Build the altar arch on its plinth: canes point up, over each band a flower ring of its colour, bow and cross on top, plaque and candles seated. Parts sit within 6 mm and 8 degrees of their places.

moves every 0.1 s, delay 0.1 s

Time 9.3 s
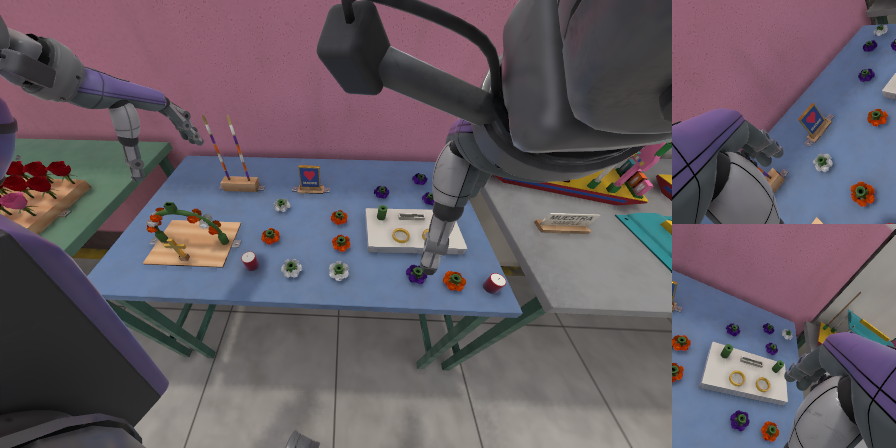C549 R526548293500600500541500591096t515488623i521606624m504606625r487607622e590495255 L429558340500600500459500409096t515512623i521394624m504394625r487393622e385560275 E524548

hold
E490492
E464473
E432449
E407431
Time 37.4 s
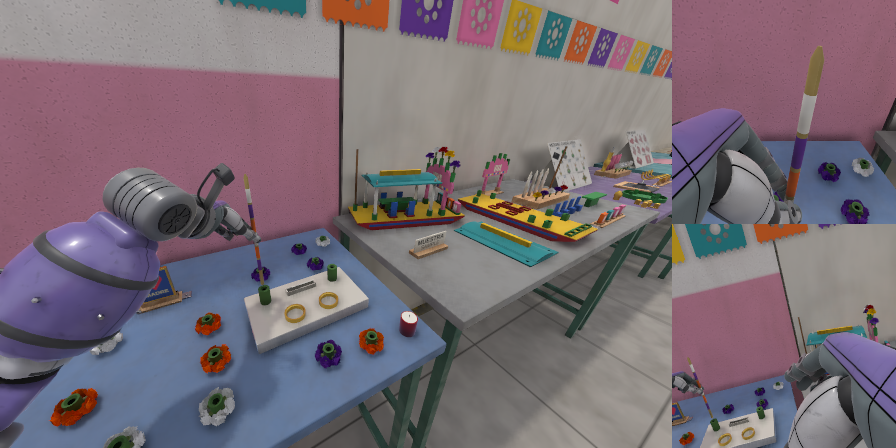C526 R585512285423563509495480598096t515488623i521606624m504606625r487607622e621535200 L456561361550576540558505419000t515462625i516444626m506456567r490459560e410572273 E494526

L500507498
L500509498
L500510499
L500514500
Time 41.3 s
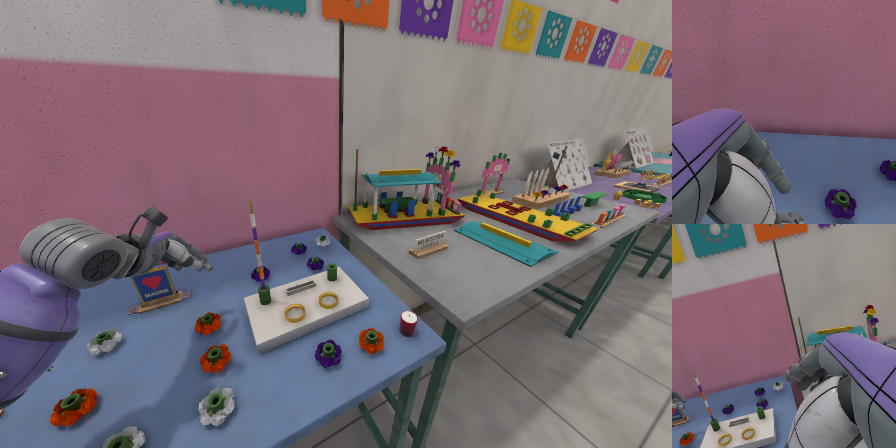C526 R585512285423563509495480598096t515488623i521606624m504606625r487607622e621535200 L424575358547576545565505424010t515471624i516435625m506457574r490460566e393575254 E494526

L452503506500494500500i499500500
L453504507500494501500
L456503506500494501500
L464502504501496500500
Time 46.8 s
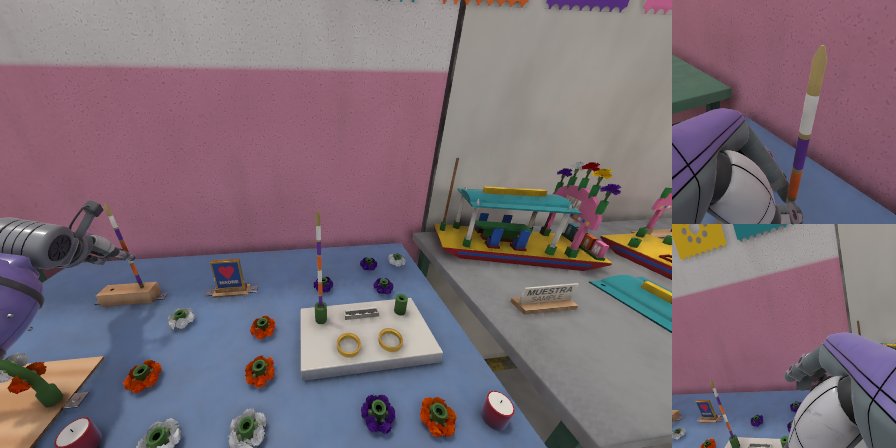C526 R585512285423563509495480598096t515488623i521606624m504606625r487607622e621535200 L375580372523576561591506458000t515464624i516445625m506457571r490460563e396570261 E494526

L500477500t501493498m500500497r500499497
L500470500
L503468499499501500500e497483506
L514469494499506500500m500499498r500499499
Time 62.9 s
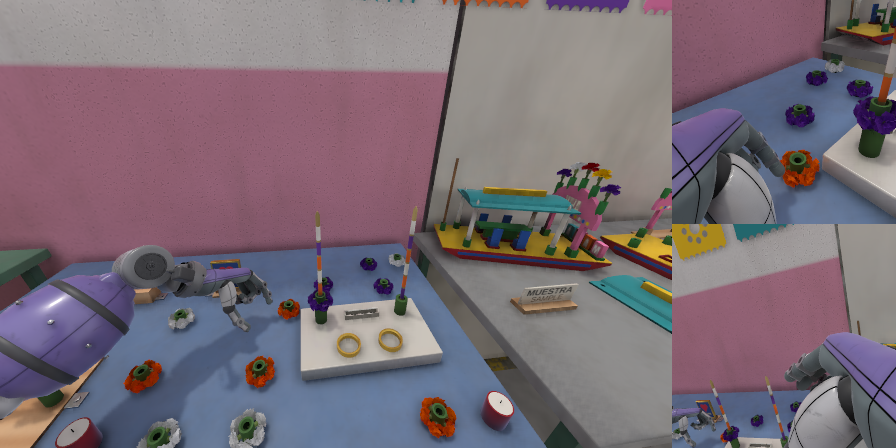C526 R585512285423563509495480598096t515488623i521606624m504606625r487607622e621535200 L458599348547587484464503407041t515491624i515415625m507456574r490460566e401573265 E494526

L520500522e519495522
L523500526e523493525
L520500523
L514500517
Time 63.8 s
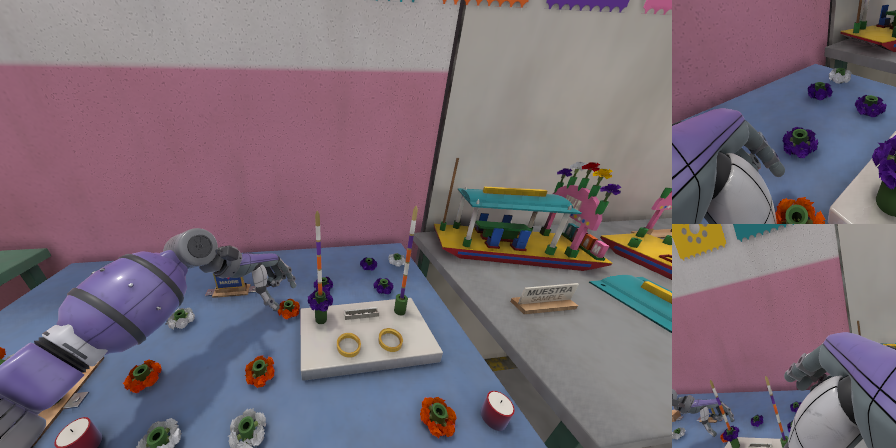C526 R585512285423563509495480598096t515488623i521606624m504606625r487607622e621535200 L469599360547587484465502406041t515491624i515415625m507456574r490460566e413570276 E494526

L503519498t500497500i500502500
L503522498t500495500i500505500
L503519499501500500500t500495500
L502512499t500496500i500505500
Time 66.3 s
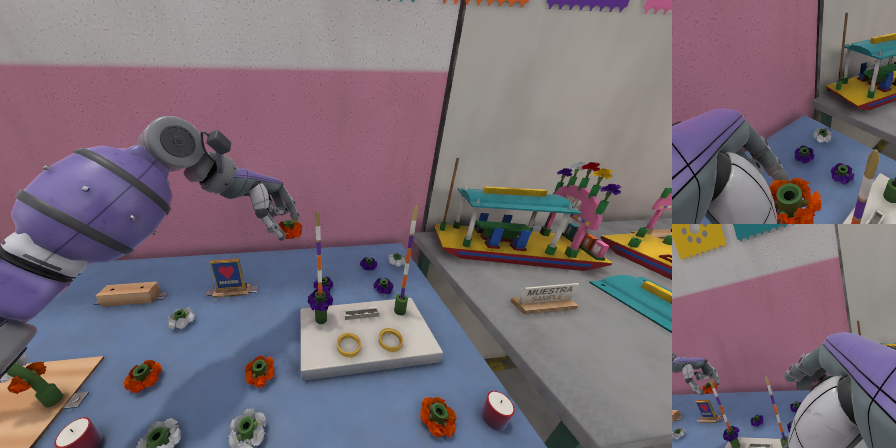C526 R585512285423563509495480598096t515488623i521606624m504606625r487607622e621535200 L477548356547587484464503407025t515481624i516427625m507455564r490458558e416544285 E494526

L526461486
L527475485
L524491487
L514499493499501499500
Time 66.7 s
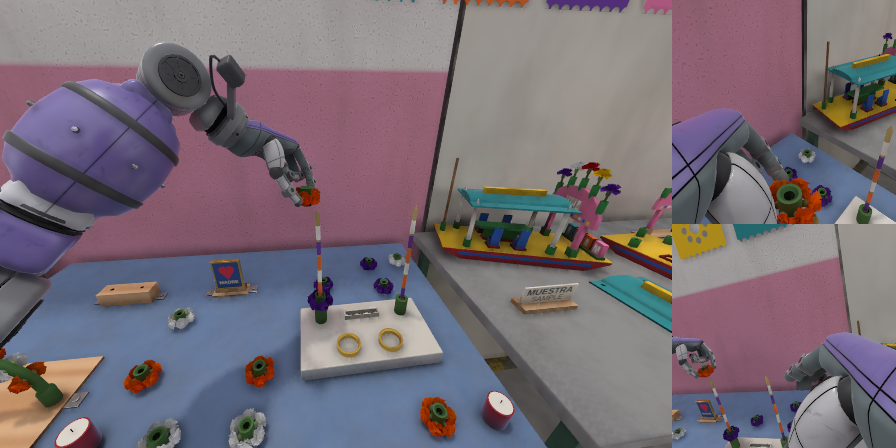C526 R585512285423563509495480598096t515488623i521606624m504606625r487607622e621535200 L488534350547587484464503407025t516481624i516428625m507455564r490458558e420539288 E494526

hold
hold
hold
L500510499501500500500
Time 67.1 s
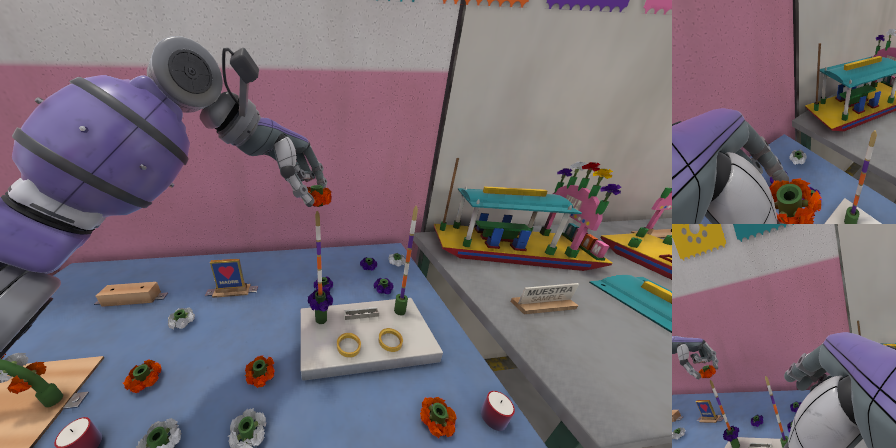C526 R585512285423563509495480598096t515488623i521606624m504606625r487607622e621535200 L490534348547586483463502407025t516481624i516428625m507455564r490458558e421539288 E494526

L500521500e492512496
L500531500
L499536500
L499542500
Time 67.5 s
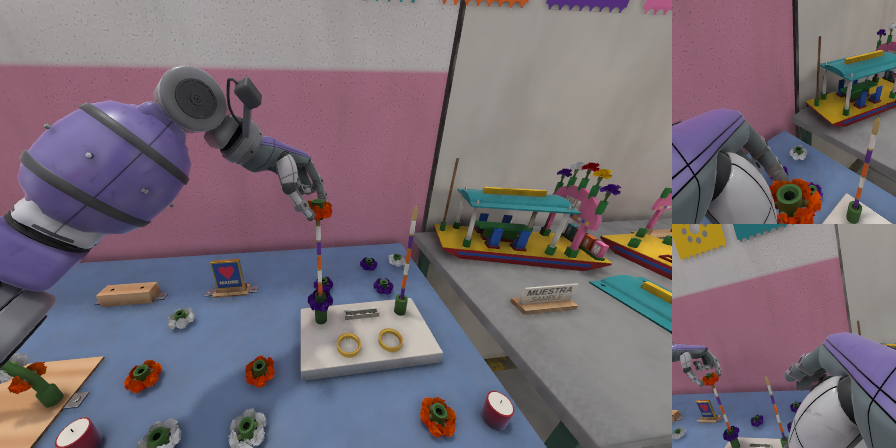C526 R585512285423563509495480598096t515488623i521606624m504606625r487607622e621535200 L490544348547587484463503407024t516481624i516428625m507455564r490458558e417547286 E494526

L500545500
L500545501
L500546500
L500546500e494523490
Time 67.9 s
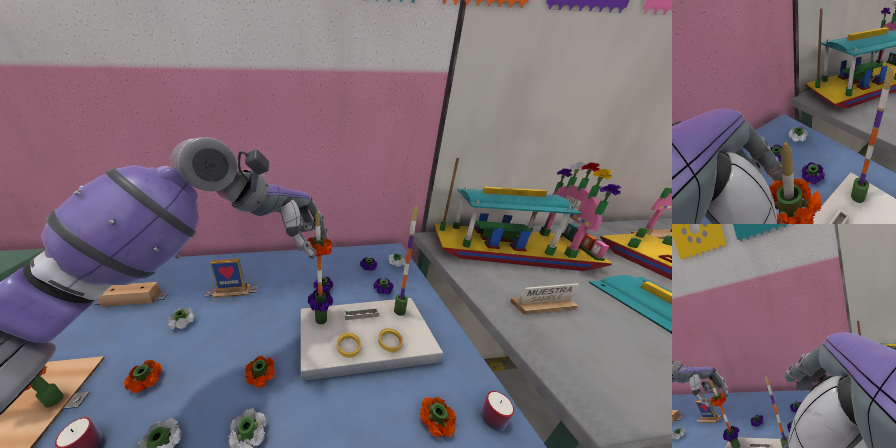C526 R585512285423563509495480598096t515488623i521606624m504606625r487607622e621535200 L490564349547587484463503407024t516481624i516428625m507455564r490458558e415559282 E494526

L500543500t501495499i500504499
L500537500500500501500t500498500i500501500
L500526500t500501500i500499500
L500514500t500502500
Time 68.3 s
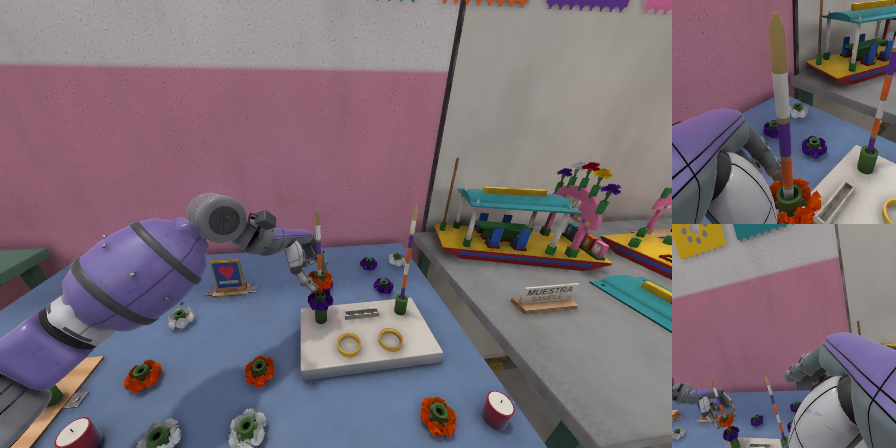C526 R585512285423563509495480598096t515488623i521606624m504606625r487607622e621535200 L490580348547587484463503407025t516481624i515427625m507455564r490458558e414566279 E494526

Lt500502500i500498500
Lt500502500i500498500
Lt500505500i500493500m500500502r500500501
Lt500510500i500489500m500501505r500501504
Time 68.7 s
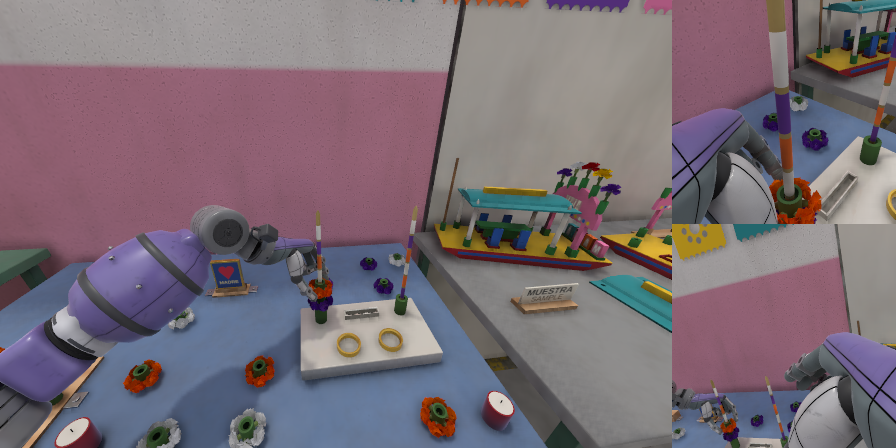C526 R585512285423563509495480598096t515488623i521606624m504606625r487607622e621535200 L490583348547587484463503407029t516484624i515425625m507455564r490458558e414567279 E494526

Lt500508500m500501507r500501505
Lr500501505
L499500501m500500505r500501504
L490498504r500501503
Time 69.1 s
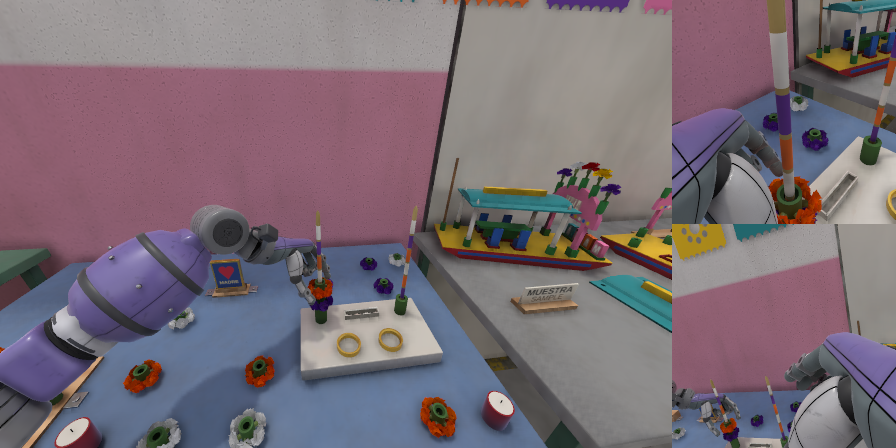C526 R585512285423563509495480598096t515488623i521606624m504606625r487607622e621535200 L490583348547587484463503407042t515492624i515415625m507456571r490459563e414567279 E494526

L478494509t500498500i500501500
L464495511500497500500t499498500r500500501
L453499510500493500500
L447506505500488500500
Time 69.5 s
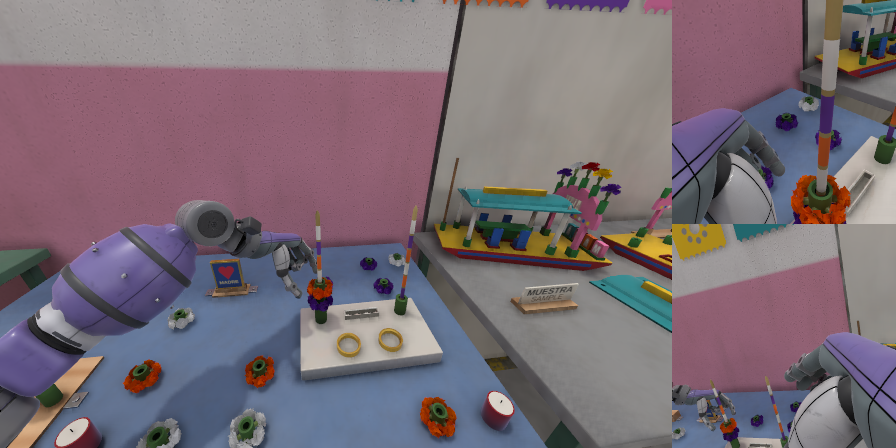C526 R585512285423563509495480598096t515488623i521606624m504606625r487607622e621535200 L478581352547587485466503406041t515491624i515415625m507456574r490460566e408565276 E494526

L448511500500484499500e469503472
L449514497500482499500
L448514496500481500500
L449515496500481500500
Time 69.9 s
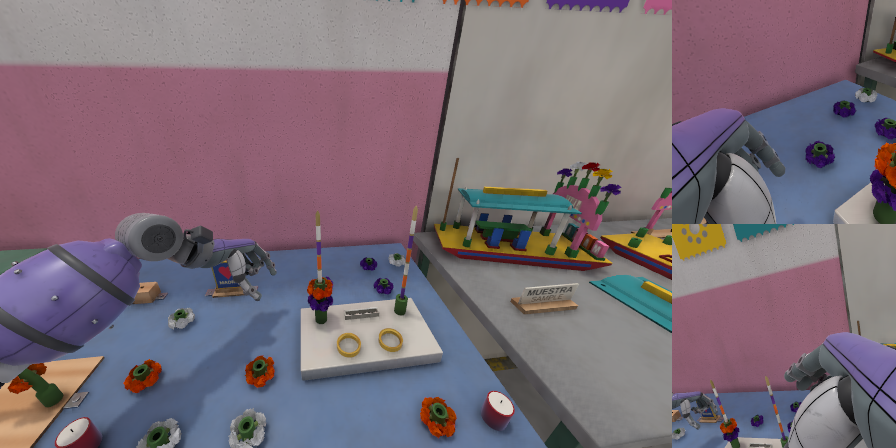C526 R585512285423563509495480598096t515488623i521606624m504606625r487607622e621535200 L455586353550587498490503401040t515491624i515415625m507456574r490460566e396567263 E494526

L449515497500482500500
L449515497500482500500
L447515497499481500500
L449514497499482500500e486495478
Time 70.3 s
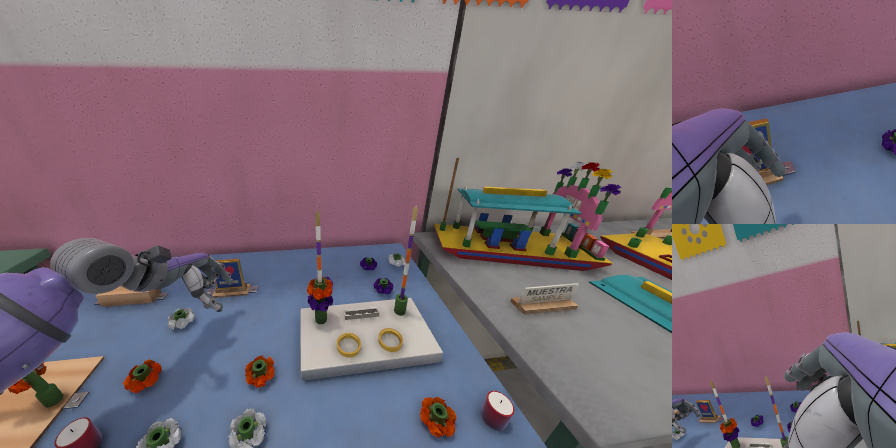C526 R585512285423563509495480598096t515488623i521606624m504606625r487607622e621535200 L432593352549586512518503402040t515491624i515415625m507456574r490460566e388567251 E494526

L450515497500482500500
L456514497500484500500
L466510498500488500500
L480505499500493500500
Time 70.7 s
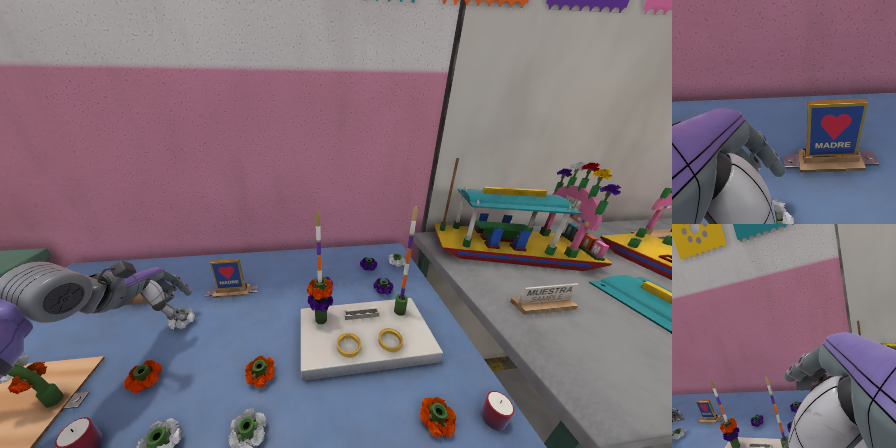C526 R585512285423563509495480598096t515488623i521606624m504606625r487607622e621535200 L412599351545586523542502409040t515491624i515415625m507456574r490460566e384566244 E494526

hold
L500501500500499501500
hold
hold
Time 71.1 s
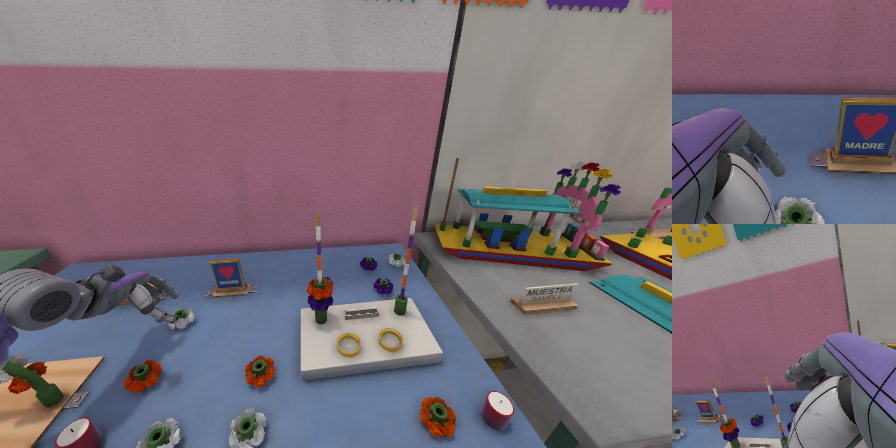C526 R585512285423563509495480598096t515488623i521606624m504606625r487607622e621535200 L409600351544586525546503411040t515491624i515415625m507456574r490460566e383566243 E494526

L502509500
L503518501t500497500i499503500
L503521501499501500500t500495500i499505500
L503519501i500505500
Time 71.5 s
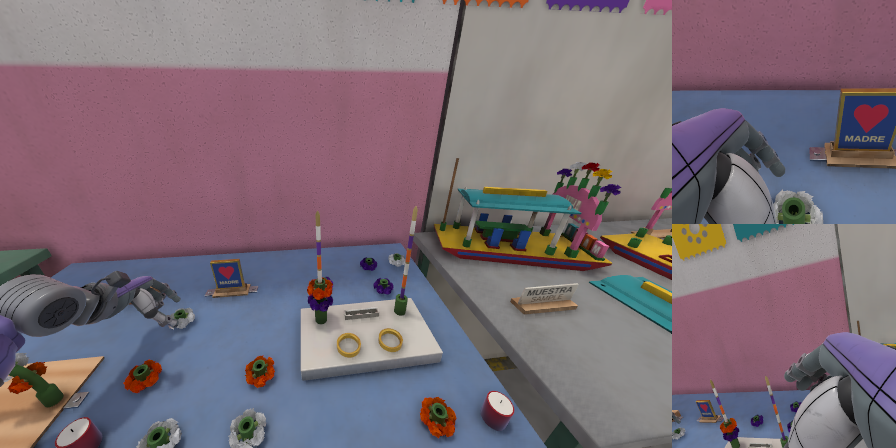C526 R585512285423563509495480598096t515488623i521606624m504606625r487607622e621535200 L409605351544586525546502411038t515490624i515417625m507456574r490460566e385569244 E494526

L502510501t500496500i500505500
L501503500t500497500i500505500
Lt500497500i500505500
Lt500497500i500505500
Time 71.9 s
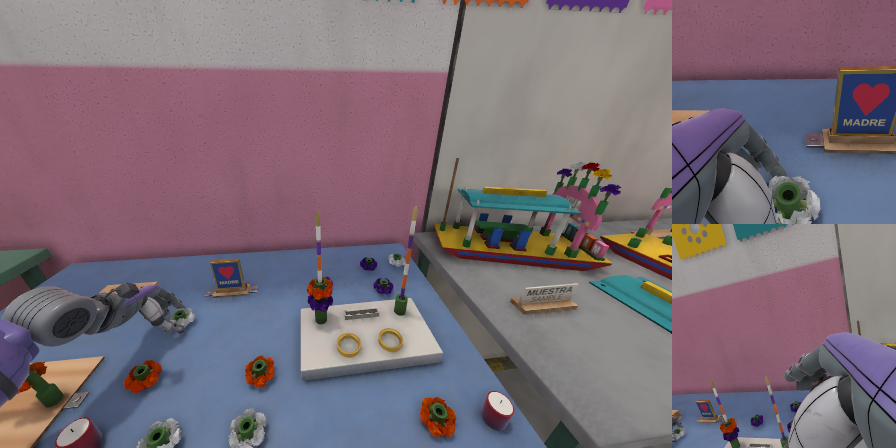C526 R585512285423563509495480598096t515488623i521606624m504606625r487607622e621535200 L410608352544587524545502411030t515485624i515423625m507456574r490460566e385570244 E494526

Lt501499500i501502500
Lt501494500i501505499m500500499r500500499
Lt501493500i501507499m500500497r500500497
Lt500492499i500507499
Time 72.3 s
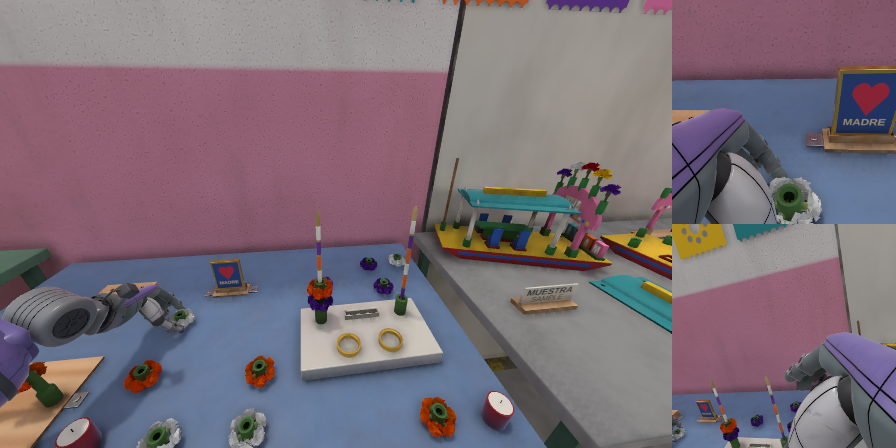C526 R585512285423563509495480598096t515488623i521606624m504606625r487607622e621535200 L410608352544587524545502411028t515484624i515425625m507456573r490460565e385570244 E494526

L500498500t500492499i500507499m500500497r500500497
L501487500i500508499m500500497r500500497
L505473500500501500500i501508499m500500497
L514463500500504500500m500500497r500500497
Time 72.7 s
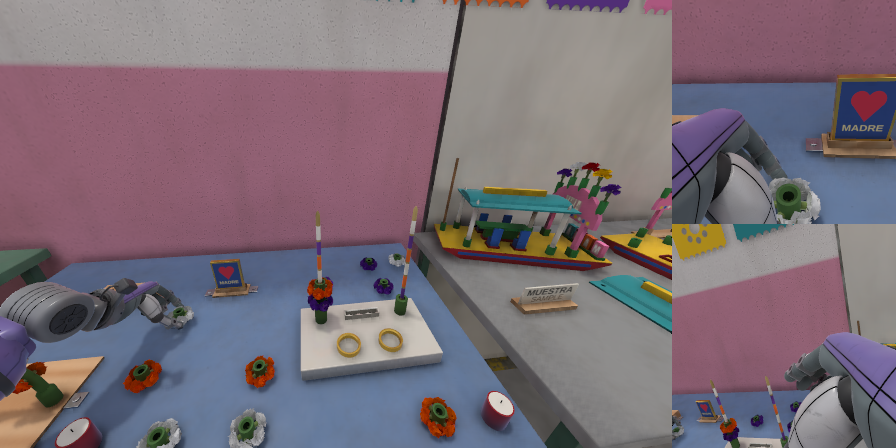C526 R585512285423563509495480598096t515488623i521606624m504606625r487607622e621535200 L411603352544587524545502411027t515483624i515426625m507456569r490460561e385568244 E494526

L523458500500506500500e498486509
L530458500500507500500i501506499m500500497r500499498
L532462499500508500500
L534461499500509500500
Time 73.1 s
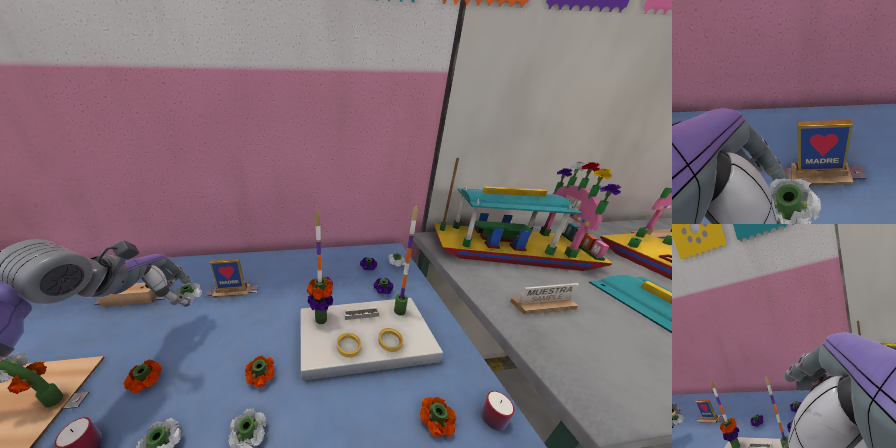C526 R585512285423563509495480598096t515488623i521606624m504606625r487607622e621535200 L423585351546587520536502407026t515482624i515427625m507456566r490459558e385563249 E494526

L535461499500509500500m500499499r500499499
L535463499500508500500
L535464499499509499500t501492499i501507499
L535464499499509499500
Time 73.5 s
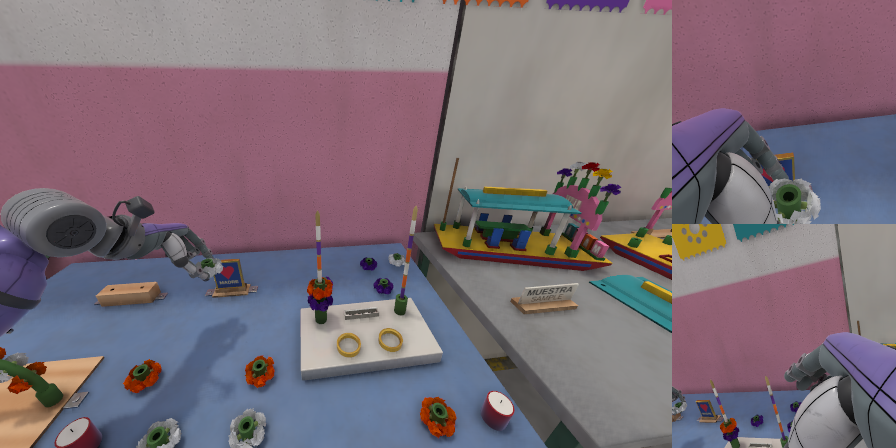C526 R585512285423563509495480598096t515488623i521606624m504606625r487607622e621535200 L438568350548587513523502403026t515482624i515427625m507455565r490458557e389559259 E494526

L536464500500509500500
L537464500500509500500
L537465499500509500500e517482524
L538466499500509500500e518481523
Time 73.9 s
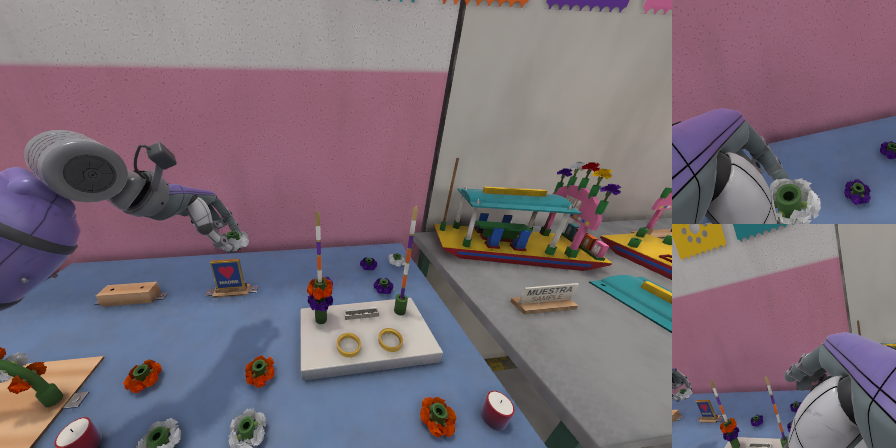C526 R585512285423563509495480598096t515488623i521606624m504606625r487607622e621535200 L455553350549587506510502400025t515481624i516428625m507455565r490458557e396553270 E494526

L539467499500509500500e522482524
L541469499500509499500e524482523
L542471499501509499500
L544475499501509500500
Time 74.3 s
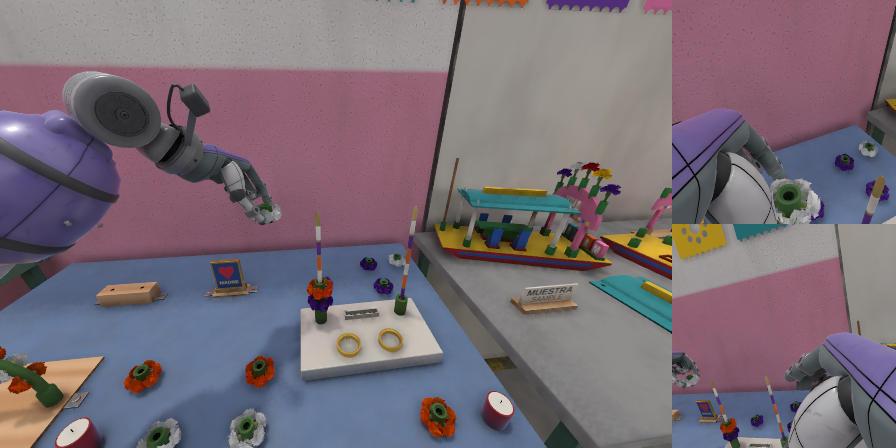C526 R585512285423563509495480598096t515488623i521606624m504606625r487607622e621535200 L472539349550586500496502400024t515481624i516428625m507455565r490458557e407545280 E494526

L545480499500509500500
L537489499500507500500
L527497500500505500500
L514500500500503500500
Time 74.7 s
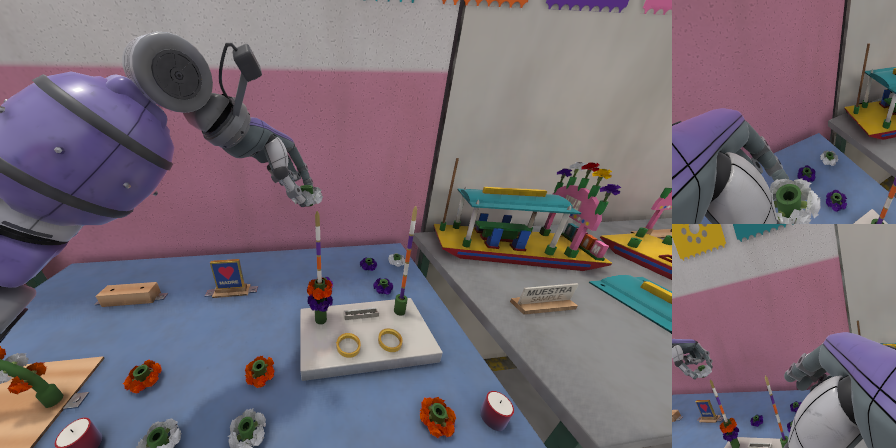C526 R585512285423563509495480598096t515488623i521606624m504606625r487607622e621535200 L489534348549587494485502401024t515481624i516428625m507455565r490458557e418540287 E494526

hold
L500500500
hold
L500502500
L500511500
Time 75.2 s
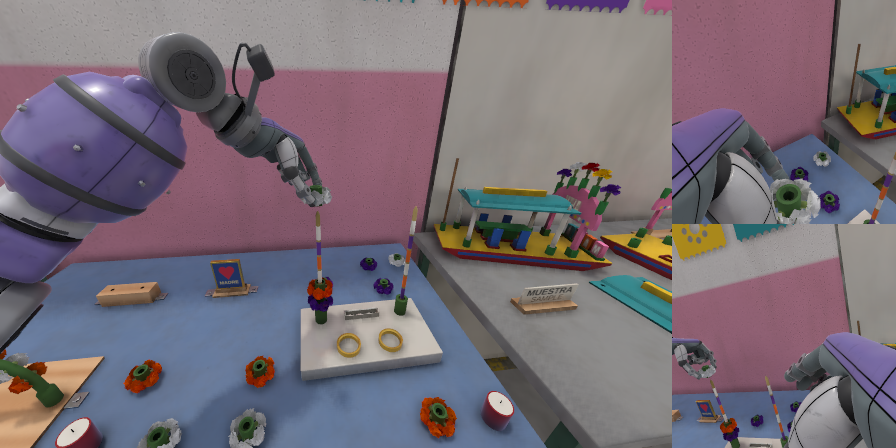C526 R585512285423563509495480598096t515488623i521606624m504606625r487607622e621535200 L490534348549587493484502401024t515481624i516428625m507455565r490458557e419540287 E494526

L500522500
L501532500
L501538499
L500543500e490525491
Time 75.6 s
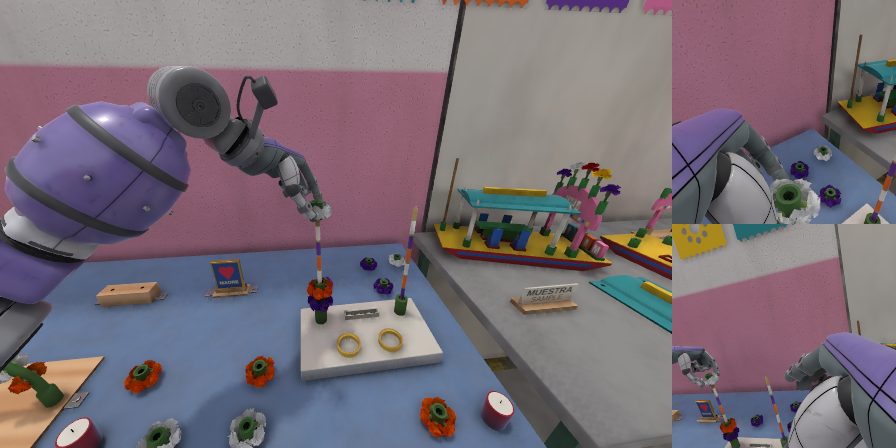C526 R585512285423563509495480598096t515488623i521606624m504606625r487607622e621535200 L490544348549587494484502401024t515481624i516428625m507455565r490458557e416549285 E494526

L500547500e490526490
L500548500e492527489
L500545500t501495500i500504500
L500540499t500498500i500501500
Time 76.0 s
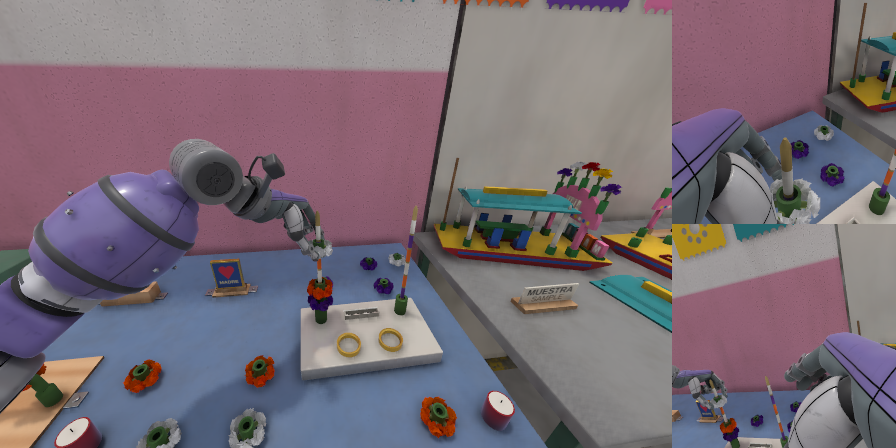C526 R585512285423563509495479598096t515488623i521606624m504606625r487607622e621535200 L490564348549587494484502401024t515481624i516428625m507455565r490458557e413560281 E494526

L500529499501500500500t500501500i500499500
L500516500t500502500
Lt500502500i500499500
Lt500503500i500498500
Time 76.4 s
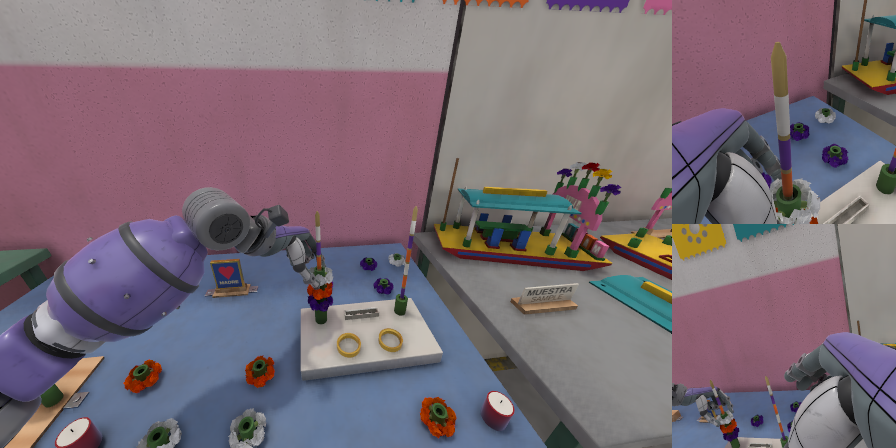C526 R585512285423563509495480598096t515488623i521606624m504606625r487607622e621535200 L490575348550587494484503401027t515482624i516426625m507455565r490458557e412565278 E494526

Lt500506500i500493500m500500502r500500501
Lt500509500i500489500m500501505r500501505
Lm500500506
Lm500500506r500501506
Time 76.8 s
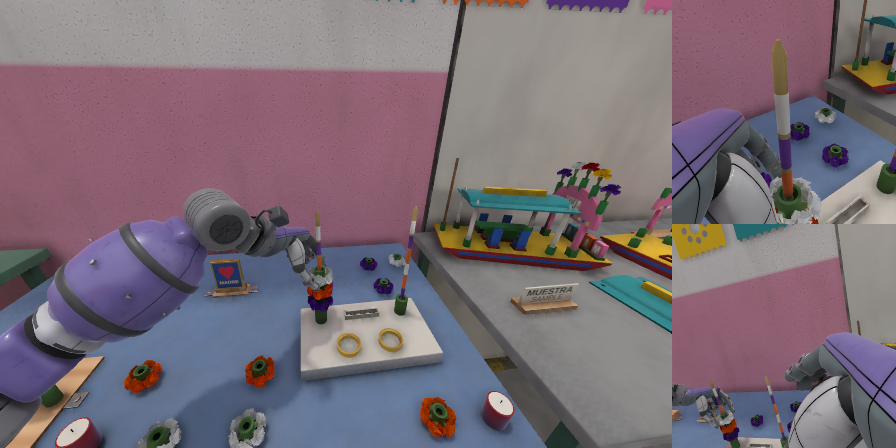C526 R585512285423563509495480598096t515488623i521606624m504606625r487607622e621535200 L490575348549587494484503401038t515489624i515418625m507456568r490459560e412565278 E494526

Lm500500505r500501504
hold
L489497502r500500502
L475494504t500498500i500501500
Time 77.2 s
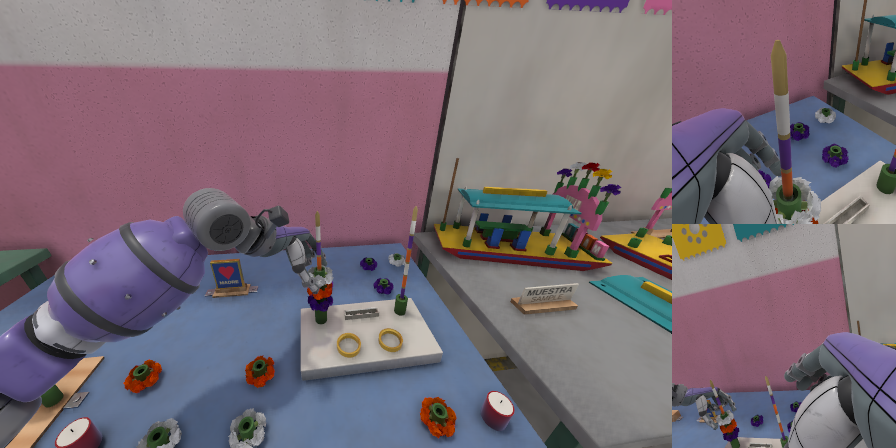C526 R585512285423563509495480598096t515488623i521606624m504606625r487607622e621535200 L490575348549587494483503401042t515492624i515415625m507456574r490460565e411564278 E494526

L465499499500504500500t500495500i500504500r499500500
L463508490499510500500t500499500i500501500
L469518482499514500500
L478525476500518500500
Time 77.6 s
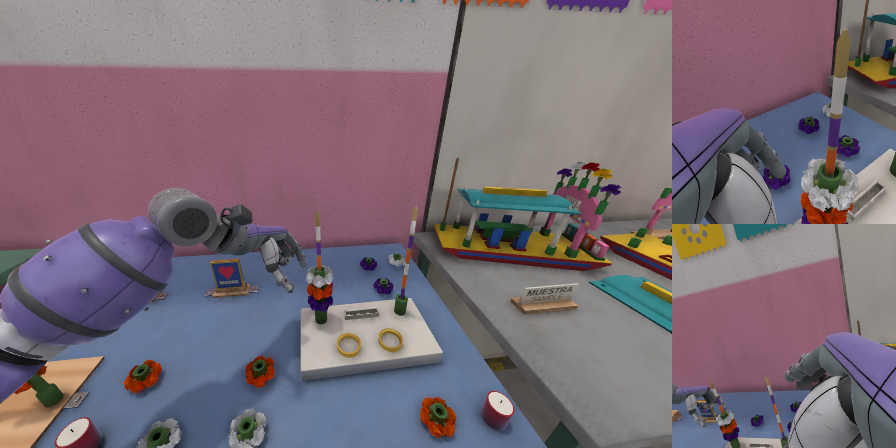C526 R585512285423563509495480598096t515488623i521606624m504606625r487607622e621535200 L475576346548587489474502403038t515490624i515417625m507456574r489460566e403565271 E494526

L484529472500519500500r501500501
L485530472499519500500
L486529472499520500500
L486529473500520500500
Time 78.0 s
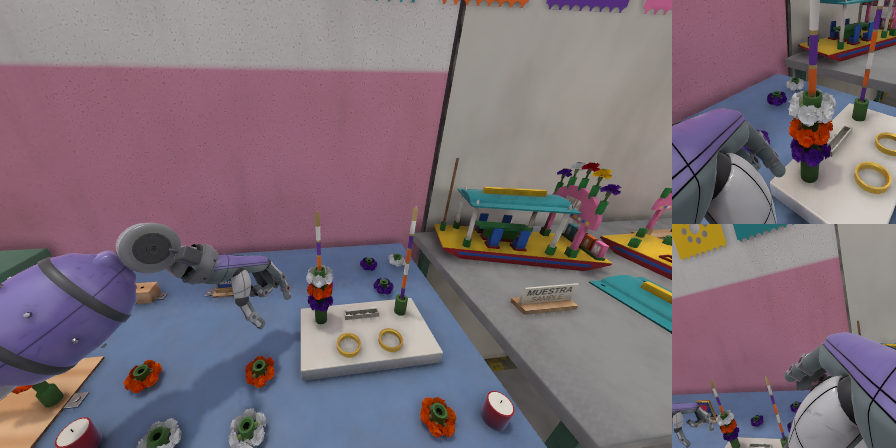C526 R585512285423563509495479598096t515488623i521606624m504606625r487607622e621535200 L468589333544587476449502414040t515491624i515416625m507456574r490460566e398571263 E494526

L488526476500517500500
L491519482499512500500
L494512488499508500500
hold
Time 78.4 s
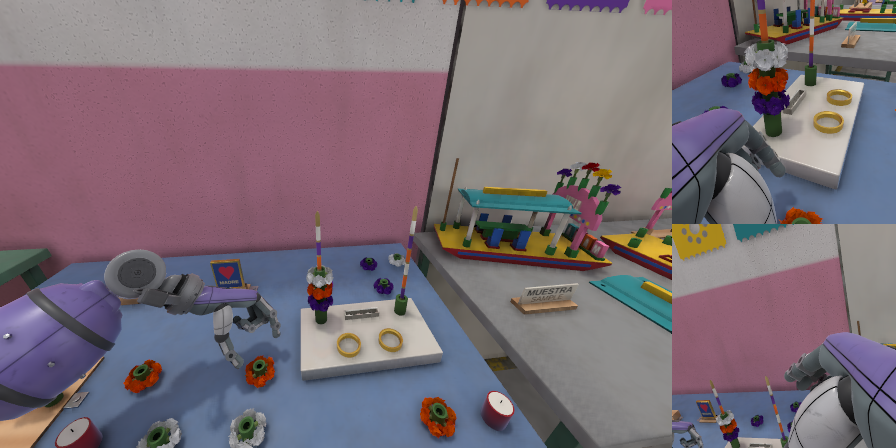C526 R585512285423563509495479598096t515488623i521606624m504606625r487607622e621535200 L463599323537586466431502428040t515491624i515416625m507456574r490460566e396574258 E494526

hold
hold
L501510499e499501498
L502520498t500497500i500503500e499504496
